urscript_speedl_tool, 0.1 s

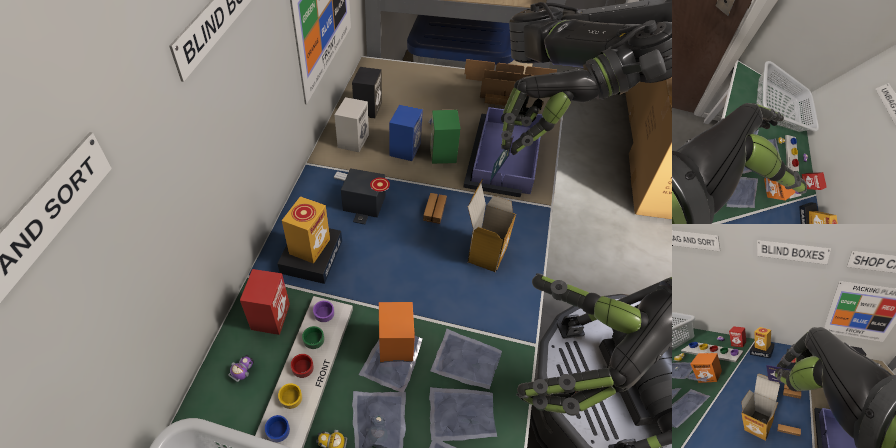R 222 564 630, -49 78 -39, -85 -32 42, 0, tips 15 41 124, 16 53 125, 7 45 64, -10 42 58, -22 41 52. L 173 533 291, -91 22 34, 26 -33 91, 96, tips 15 12 123, 21 -106 124, 4 -106 125, -13 -107 122, -28 -104 102. Base. Camera 789, -6 75 65, 100 7 0

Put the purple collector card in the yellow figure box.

speedl(in_tool([0.009, -0.127, 0.145, -0.22, 0.00, -0.11]), a=5) # right
rq_move(255) # right
set_thumb([0.000, 0.000, 0.000]) # right
set_index([0.000, 0.000, 0.000]) # right
set_middle([0.000, 0.000, 0.000]) # right
set_ring([0.000, 0.000, 0.000]) # right
set_little([0.000, 0.000, 0.000]) # right
speedl(in_tool([0.000, 0.004, 0.001, 0.00, 0.00, 0.00]), a=5) # left
rq_move(0) # left
set_thumb([0.000, 0.000, 0.000]) # left
set_index([0.000, 0.000, 0.000]) # left
set_middle([0.000, 0.000, 0.000]) # left
set_ring([0.000, 0.000, 0.000]) # left
set_little([0.000, 0.000, 0.000]) # left
set_base([0.000, 0.000, 0.00])
